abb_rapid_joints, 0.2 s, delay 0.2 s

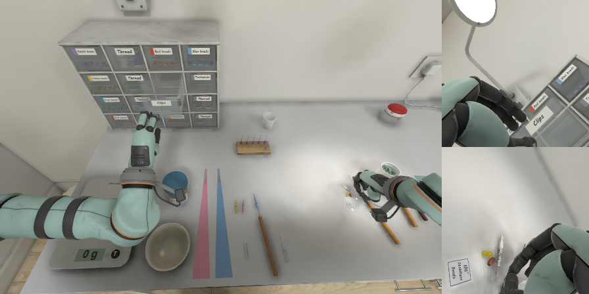R joints 4 94 -10 127 -156 59 -141, 457 -405 7, 1 -18 -98, 100 4 0, 0, tips 14 31 90, 16 44 92, 5 37 59. L joints 69 58 -76 133 -13 -114 133, 551 131 189, 96 0 -27, -27 1 -96, 19, tips 13 -24 104, 18 -55 105, 3 -55 105. Torso joints 124. Camera 234 -4 482, 65 -3 -76, -3 -100 1
T_ROB_R: MoveAbsJ [3.9,94.5,-9.8,127.1,-155.7,58.6,-140.6], vmax, fine, tool0;
T_ROB_R: g_MoveTo 0.0;
T_ROB_R: Set_thumb [14.2,30.9,90.4];
T_ROB_R: Set_index [15.8,44.4,91.7];
T_ROB_R: Set_middle [5.4,36.7,59.3];
T_ROB_L: MoveAbsJ [68.6,57.9,-76.0,132.6,-12.7,-113.6,133.2], vmax, fine, tool0;
T_ROB_L: g_MoveTo 18.8;
T_ROB_L: Set_thumb [12.8,-23.6,104.0];
T_ROB_L: Set_index [17.6,-55.2,105.0];
T_ROB_L: Set_middle [3.1,-55.0,105.3];
Set_torso [124.4];

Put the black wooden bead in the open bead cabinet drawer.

T_ROB_R: MoveAbsJ [-7.7,101.5,5.1,128.1,-147.9,56.3,-139.4], vmax, fine, tool0;
T_ROB_R: Set_thumb [14.3,32.0,89.9];
T_ROB_R: Set_index [15.7,43.4,91.0];
T_ROB_R: Set_middle [5.3,36.6,59.1];
T_ROB_L: MoveAbsJ [68.6,57.9,-76.1,132.6,-12.7,-113.6,133.2], vmax, fine, tool0;
T_ROB_L: g_MoveTo 18.4;
T_ROB_L: Set_thumb [12.9,-23.6,104.0];
T_ROB_L: Set_index [17.5,-55.8,105.1];
T_ROB_L: Set_middle [3.1,-54.9,105.3];
